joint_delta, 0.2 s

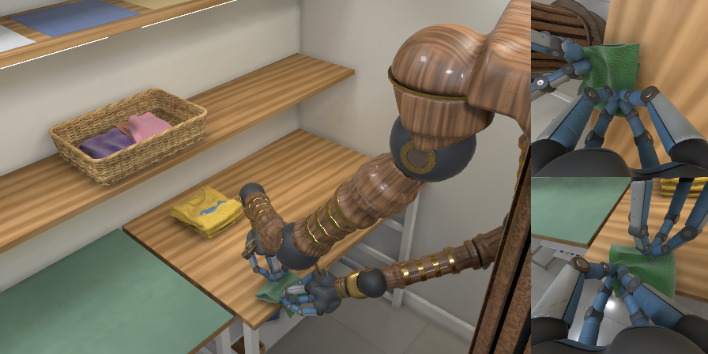R joints -32 -13 -12 83 -61 -23 -151, 516 100 36, 80 34 -50, -12 -72 -68, 12, tips 0 -22 176, 8 -1 183, -11 9 178, -12 -5 178. L joints 9 33 -51 54 35 -92 -89, 606 58 36, -31 -1 -95, 47 87 -16, 7, tips 0 13 178, 12 0 178, 0 -13 178, -11 0 178. Torso joints 581. Base. Camera -221 910 1196, 59 -59 -55, -72 -70 -3

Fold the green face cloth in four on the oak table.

R500500500500500500499488t500507496i469501482m511479487r522505486 L499500500498500502499499i499500500m500501500r500500501 B500500500
